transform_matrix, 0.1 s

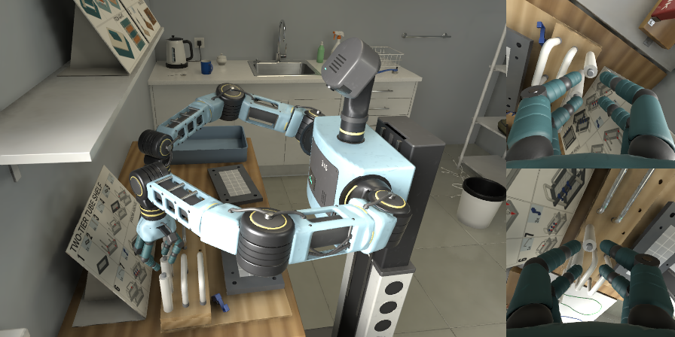R 540 -90 230, 0 0 -100, -87 -49 0, 22, tips 19 -19 131, 19 19 131, -19 19 131, -19 -19 131. L 541 90 229, 0 1 -100, 88 48 1, 21, tips 19 19 131, 19 -19 131, -19 -19 131, -19 19 131. Base. Camera 443 779 859, -16 -86 -49, -99 17 2
right matrix: 0.488 -0.873 0.001 0.540 -0.873 -0.488 -0.003 -0.090 0.003 0.000 -1.000 0.230; gripper: 0.022; thumb: 0.019 -0.019 0.131; index: 0.019 0.019 0.131; middle: -0.019 0.019 0.131; ring: -0.019 -0.019 0.131
left matrix: -0.479 0.878 0.003 0.541 0.878 0.479 0.006 0.090 0.004 0.005 -1.000 0.229; gripper: 0.021; thumb: 0.019 0.019 0.131; index: 0.019 -0.019 0.131; middle: -0.019 -0.019 0.131; ring: -0.019 0.019 0.131
base: 0.000 0.000 0.000

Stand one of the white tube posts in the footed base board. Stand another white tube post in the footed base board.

right matrix: 0.488 -0.873 0.000 0.541 -0.873 -0.488 -0.003 -0.090 0.003 0.002 -1.000 0.229
left matrix: -0.479 0.878 0.001 0.542 0.878 0.479 0.006 0.090 0.004 0.004 -1.000 0.228
